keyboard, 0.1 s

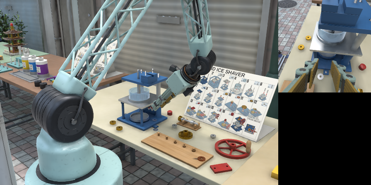R 84 544 1309, -49 73 48, 71 1 70, 38. Base. Camera 686, -1 35 94, 100 3 0

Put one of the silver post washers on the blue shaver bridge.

> a3 f16 w1 i1 e3
